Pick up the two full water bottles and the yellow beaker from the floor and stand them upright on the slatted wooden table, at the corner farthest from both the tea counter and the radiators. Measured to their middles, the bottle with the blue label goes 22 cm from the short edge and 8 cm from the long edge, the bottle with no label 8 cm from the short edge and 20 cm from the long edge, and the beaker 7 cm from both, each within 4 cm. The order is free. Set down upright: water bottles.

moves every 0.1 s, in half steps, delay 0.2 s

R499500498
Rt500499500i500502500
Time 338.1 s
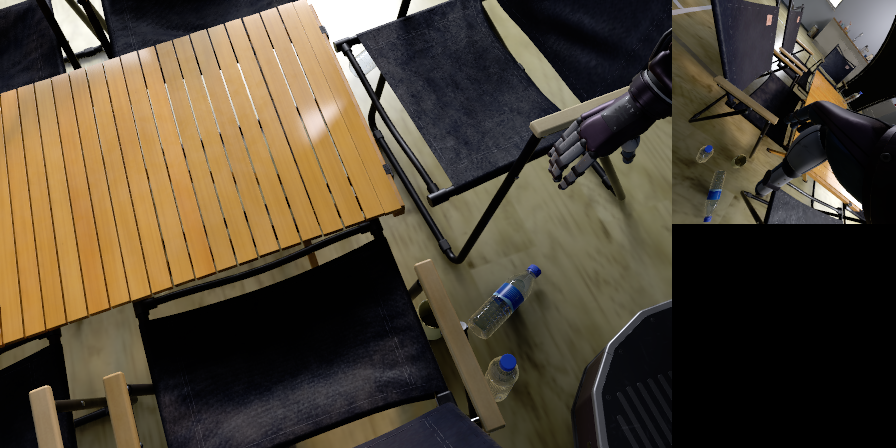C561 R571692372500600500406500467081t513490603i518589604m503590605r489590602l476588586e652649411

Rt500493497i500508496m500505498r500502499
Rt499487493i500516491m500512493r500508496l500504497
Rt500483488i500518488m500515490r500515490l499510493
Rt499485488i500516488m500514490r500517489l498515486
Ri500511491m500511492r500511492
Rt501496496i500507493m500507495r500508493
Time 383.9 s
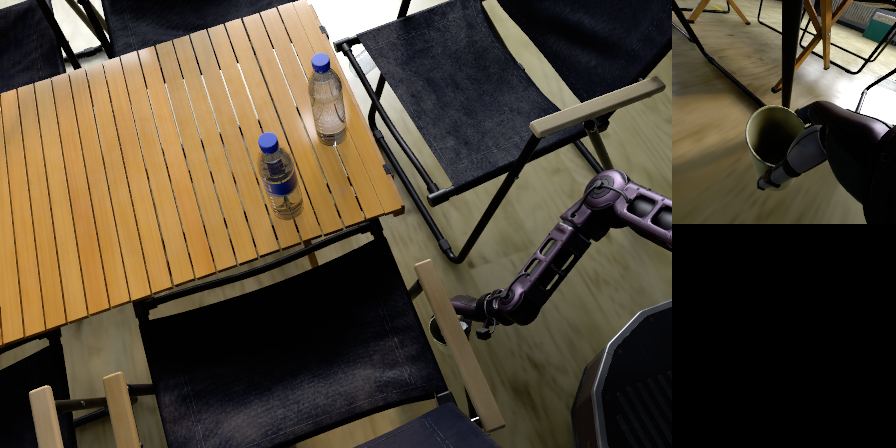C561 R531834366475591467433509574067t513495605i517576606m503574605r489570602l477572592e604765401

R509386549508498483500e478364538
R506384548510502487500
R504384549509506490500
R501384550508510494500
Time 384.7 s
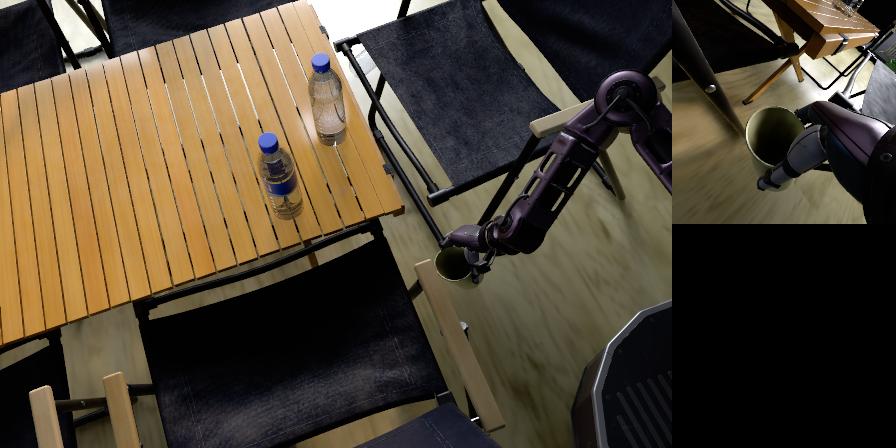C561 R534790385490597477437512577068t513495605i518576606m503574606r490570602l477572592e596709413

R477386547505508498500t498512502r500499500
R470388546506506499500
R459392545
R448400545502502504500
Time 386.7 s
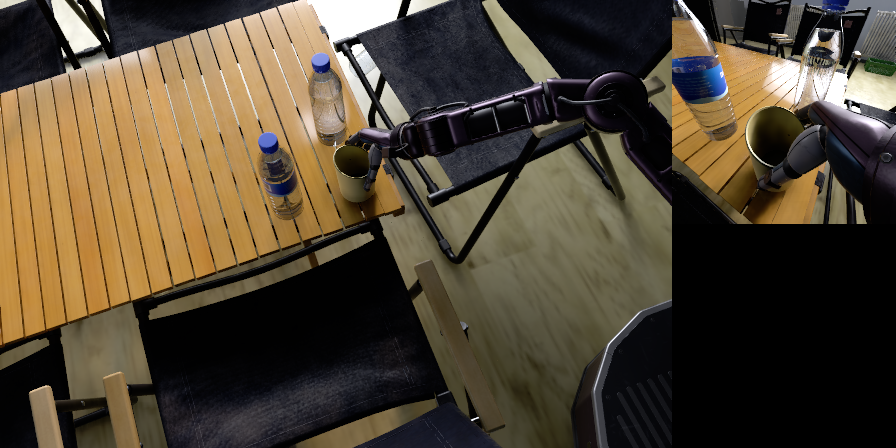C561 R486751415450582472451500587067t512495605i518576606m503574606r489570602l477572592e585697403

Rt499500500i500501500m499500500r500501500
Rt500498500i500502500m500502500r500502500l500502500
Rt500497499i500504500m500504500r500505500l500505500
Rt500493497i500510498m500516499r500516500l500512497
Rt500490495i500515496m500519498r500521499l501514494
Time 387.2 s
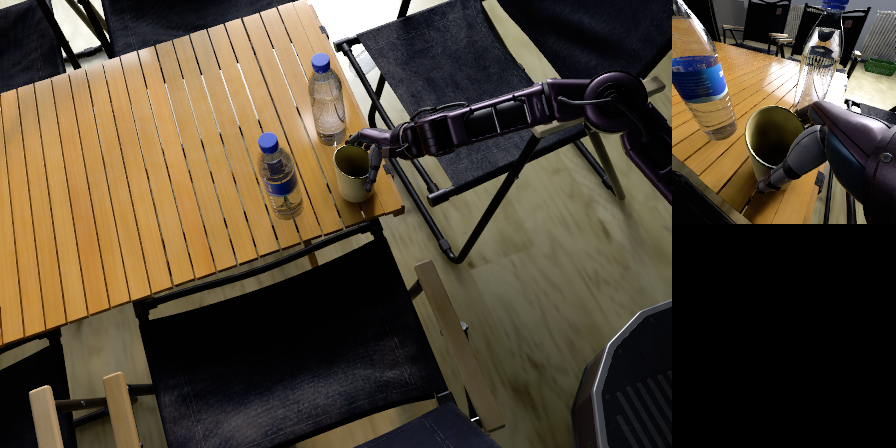C561 R486751415450582472451500587073t512492604i518578606m503575606r489571602l476573592e585697403

Rt501490494i500515495m500514498
Rt501498499i500507498m500505499l500507496
R504492500t500497499i500507496m500506496r500509495l500508495
R510482502t500499500i500504497
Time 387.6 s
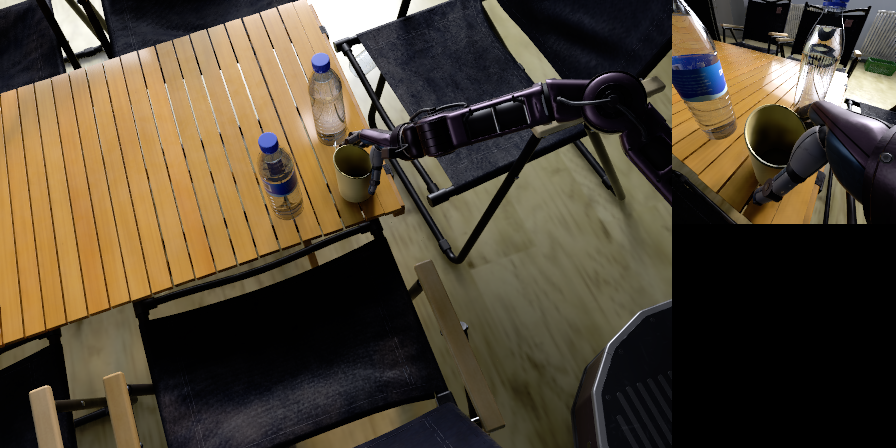C561 R486752415450582472451500587081t513482599i518593602m503593604r489592602l477586587e585697403

R518468505t499498499i500504497
R526456508i500504497l499504497
R536444508i500504497l499504497
R549434502i500504497e557472519
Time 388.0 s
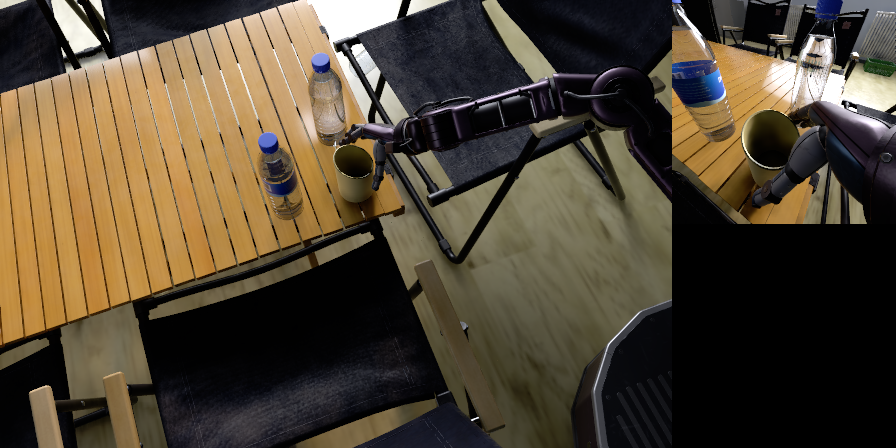C561 R488748416450582472451500587081t513481599i518596601m503598601r489599597l477592583e587696404

R557430496
R563434489
R559446485
R547462483
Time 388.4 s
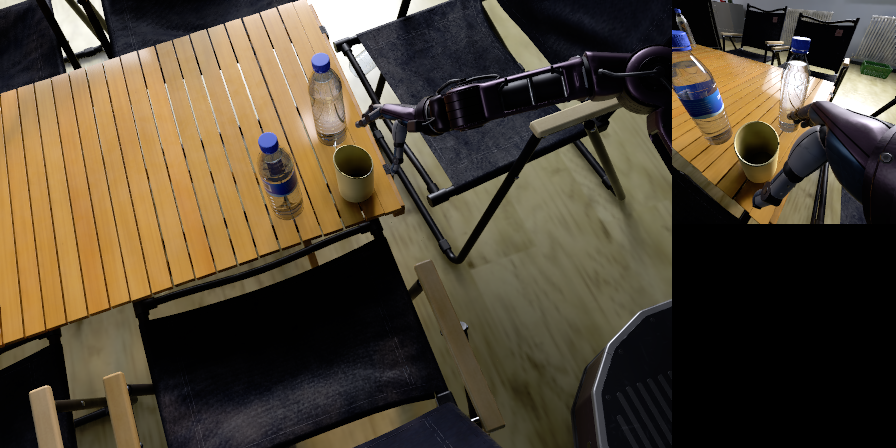C561 R499734416450582472451500587081t512481599i517597601m503598600r489599597l476596580e601689408

R531478486
hold
hold
hold
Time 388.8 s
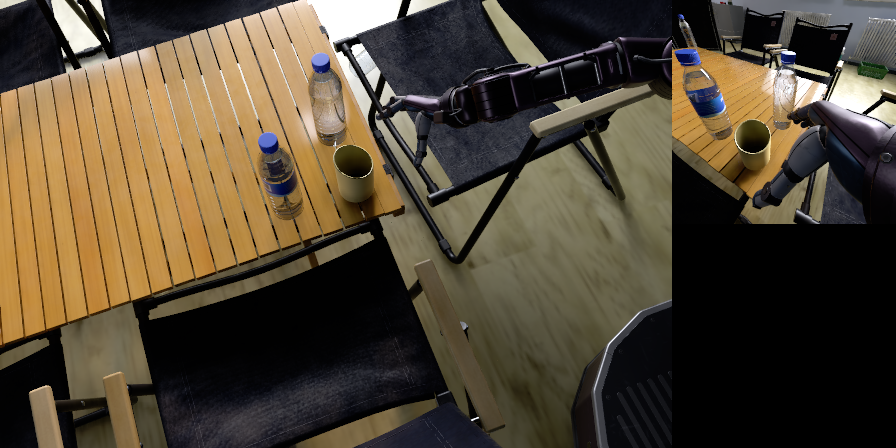C561 R506728414450582472451500587081t512481599i517597601m503598600r489599597l476596580e607684408

hold
hold
R501498497
hold
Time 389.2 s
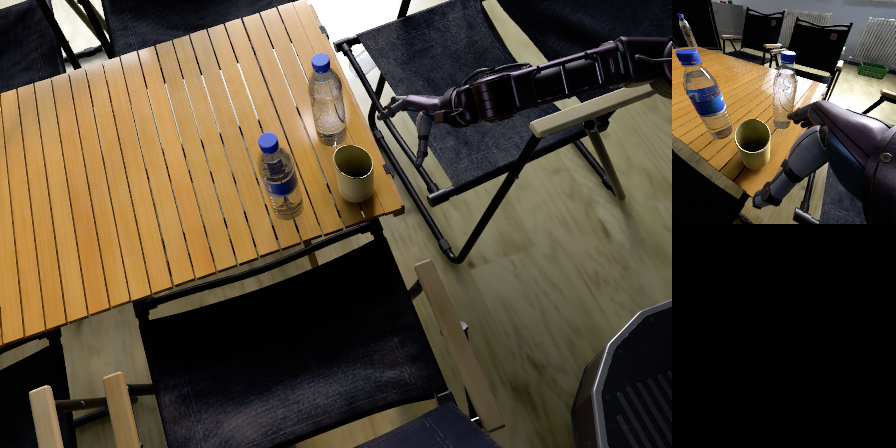C561 R506728414450582472451500587081t512481599i517597601m503598600r489599597l476596580e607684408

R501498497
hold
hold
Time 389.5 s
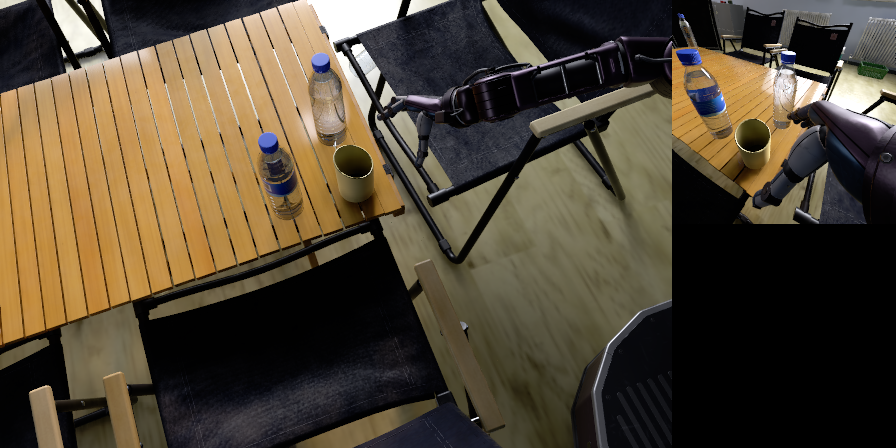C561 R506728414450582472451500587081t512481599i517597601m503598600r489599597l476596580e607684408

hold
hold
hold
hold
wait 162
done
